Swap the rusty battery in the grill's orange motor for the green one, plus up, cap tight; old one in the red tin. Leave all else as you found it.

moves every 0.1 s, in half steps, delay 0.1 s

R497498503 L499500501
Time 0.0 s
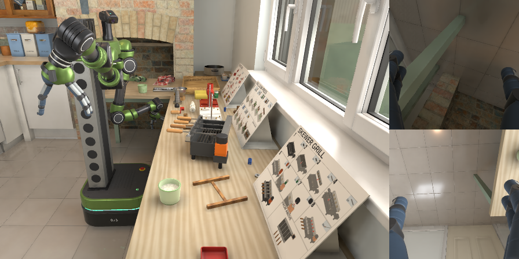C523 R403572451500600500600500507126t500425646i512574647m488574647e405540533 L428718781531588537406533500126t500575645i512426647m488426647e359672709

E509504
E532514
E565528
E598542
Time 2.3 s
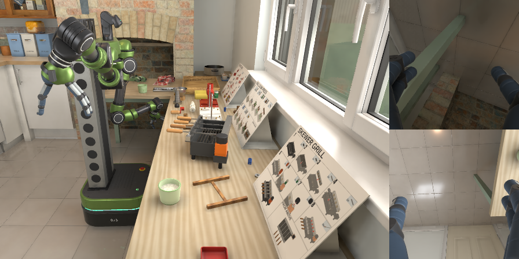C523 R403572451500600500600500507126t500425646i512574647m488574647e405540533 L428717781531588537406533500096t500557646i512444647m488444647e359672709

Lt500489500i500511500m500511500
Lt500489500i500511500m500511500
Lt500494500i500504500m500504500
R500502502 Lt500500499
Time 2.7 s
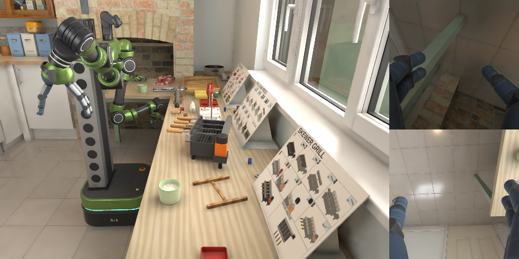C523 R403572451500600501600500507126t500425646i512574647m488574647e405540533 L428717781531588537406533500070t500544646i512457647m488457647e359672709

R502508498500498500500 Lt500496500i500503500m500503500
R505516495500496498500 Lt500483497i500514498m500514498
R507526489500494498500 Lt500499500i500501500m500501500
R510536485500492496500 Lt500502500i500499500m500499500
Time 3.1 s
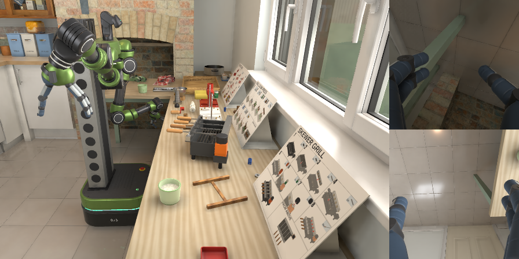C523 R404573450500600501600500507126t500425646i512574647m488574647e405542533 L428717781531588537406533500061t500539645i512461647m488461647e359672709

R515548480500490496500
R517558478502488496500e509576475 Li500498500m500498500
R519570476502486496500e510592471
R521580476502482496500
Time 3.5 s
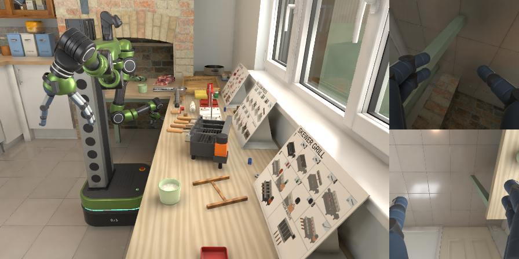C523 R407581447502600502599498514126t500425646i512574647m488574647e407552528 L428717781531588537406533500064t500541645i512460647m488460647e359672709

R523590479503480494500
R522600483503478494500
R522608487503478494500
R523618493501476494500
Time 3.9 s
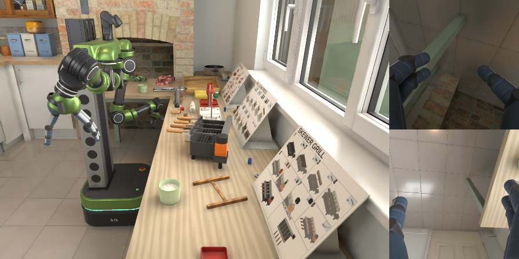C523 R410596443504600504597495524126t500425646i512574647m488574647e408570525 L428717781531588537406533500064t500541645i512460647m488460647e359672709

R522624501501474494500
R521630509500474496500
R520632519502472496500
R517634528502472496500
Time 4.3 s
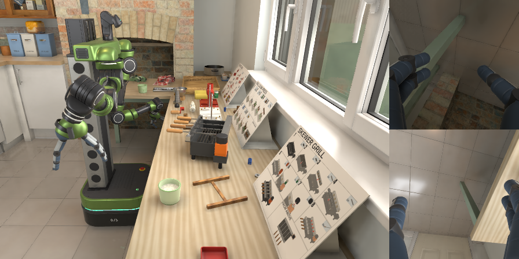C523 R414617442506600505592492538126t500425646i512574647m488574647e409594525 L428717781531588537406533500064t500541645i512460647m488460647e359672709

R513634540500470496500
R510632552500470496500
R507630561500470496500
R503624571500470496500
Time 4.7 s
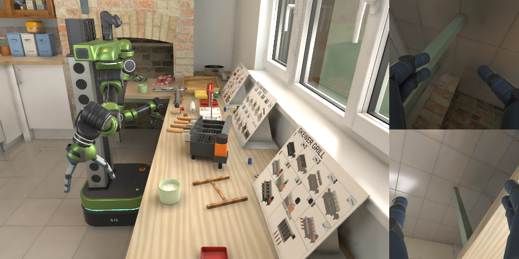C523 R417636447507599507586490551126t500425646i512574647m488574647e409613529 L428717781531588537406533500064t500541645i512460647m488460647e359672709

R500618579500472498500
R497612586500472498500
R495604592500472498500
R492594598500472498500
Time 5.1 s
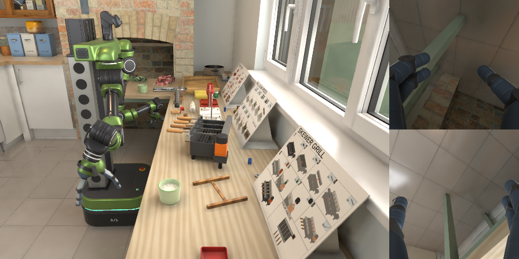C523 R417658461508599508575489565126t500425646i512574647m488574647e407641545 L428717781531588537406533500064t500541645i512460647m488460647e359672709

R490582599500472500500
R488572599498474500500
R486564599498476500500
R484554595498478500500
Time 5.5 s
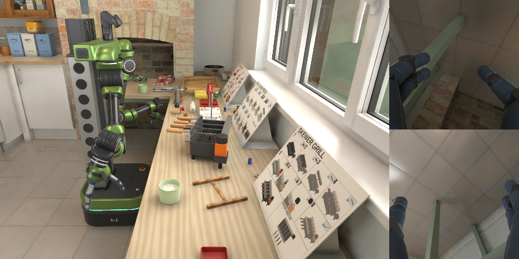C523 R416670475507599509565489575126t500425646i512574647m488574647e404654557 L428717781531588537406533500064t500541645i512460647m488460647e359672709

R485546591500480500500
R486536585500482500500
R486530577500484502500
R488522567498486502500
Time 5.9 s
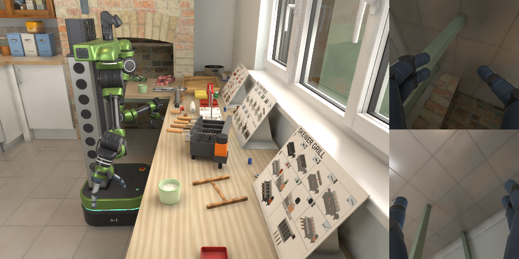C523 R414679490506599508556490582126t500425646i512574647m488574647e401664572 L428717781531588537406533500064t500541645i512460647m488460647e359672709

R489518557498488502500
R490512547500490500500
R492508535500492500500
R495504524
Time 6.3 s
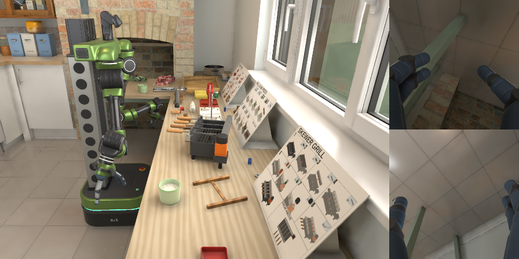C523 R412682500504600507549491587126t500425646i512574647m488574647e398670583 L428717781531588537406533500064t500541645i512460647m488460647e359672709

R496502514
hold
hold
hold
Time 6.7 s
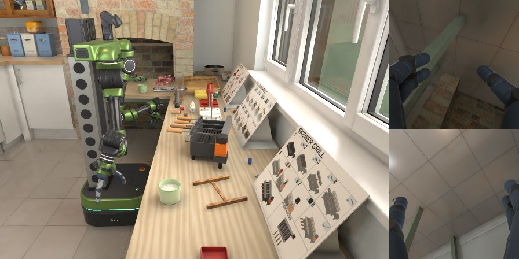C523 R411683502504600508548491587126t500425646i512574647m488574647e398670584 L428717781531588537406533500064t500541645i512460647m488460647e359672709

hold
hold
R498498502
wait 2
R498496502
R498492502 L498496502
R500486502e500490498 L498490502e500490500
R500478502e500480500 L498480500e500480500
R500470502e500470500 L500472500e500470500
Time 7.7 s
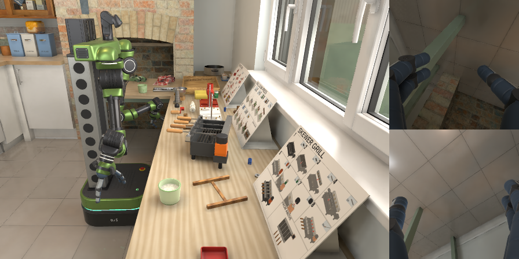C523 R411682502504600508548491587126t500425646i512574647m488574647e398669584 L428716781531588537406533500064t500541645i512460647m488460647e359671709

R500462502e500462500 L500464500e500462500
R498454502e500454500 L500456502e500454500
R498444500e500448498 L500446502e500448500
R498438500e500444496 L500438502e500446500
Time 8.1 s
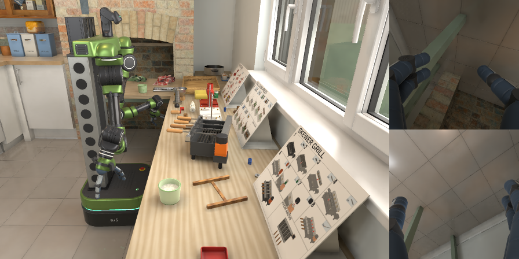C523 R411676502504600508548491587126t500425646i512574647m488574647e398662584 L428710781531588537406533500064t500541645i512460647m488460647e359664709

R500432500e501442494 L498434500e500446500
R500434502e500444496 L498436500e500446500
R500440502e500444498 L500442500e500446500
R500440502e500444498 L500444502e500446500
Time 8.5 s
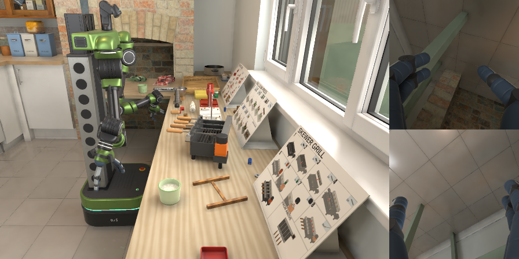C523 R411665502504600508548491587126t500425646i512574647m488574647e398653583 L428700781531588537406533500064t500541645i512460647m488460647e359655709

R500442502e500444498 L500444502e500446500
R498444502e500446500 L500448502e500446500
R498446502e500446500 L500446502e500446500
R498446500e500446500 L500448502e500446500
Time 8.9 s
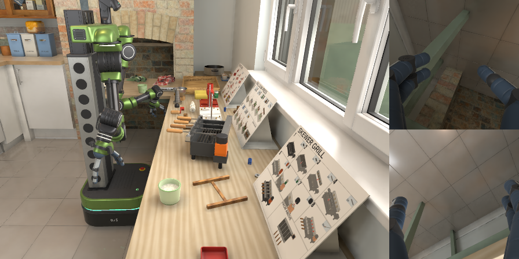C523 R411657502504600508548491587126t500425646i512574647m488574647e398647583 L428692781531588537406533500064t500541645i512460647m488460647e359649709

R500444500e500444500 L498446502e500446500
R500444500e500444500 L498446500e500444500
R500442502e500444500 L498444500e500444500
R498442502e500444500 L500444500e500444500
